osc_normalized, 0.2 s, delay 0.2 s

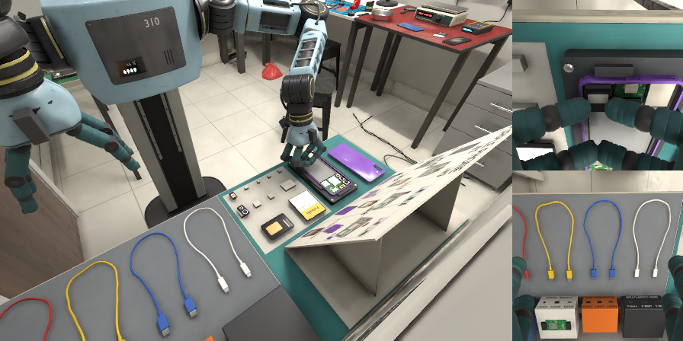R 464 -198 1046, 0 0 -100, 0 100 0, 112, tips 19 -66 131, 19 66 131, -19 66 131, -19 -66 131. L 450 270 786, 27 0 -96, 0 100 0, 9, tips 19 12 109, 19 -12 109, -19 -6 108, -19 6 108. Base. Camera 809 -123 1297, -59 37 -71, 56 83 -3

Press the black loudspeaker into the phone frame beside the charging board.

[0.000, 0.000, 0.000, 0.000, 0.000, 0.000, -1.00, 0.000, 0.000, 0.000, 0.000, 0.000, 0.000, 0.000, 0.000, 0.000, 0.000, 0.000, 0.000, 0.003, -0.004, -0.016, 0.000, 0.002, -0.014, 1.00, 0.000, 0.000, 0.000, 0.000, 0.000, 0.000, 0.000, 0.000, 0.000, 0.000, 0.000, 0.000, 0.000, 0.000, 0.000]
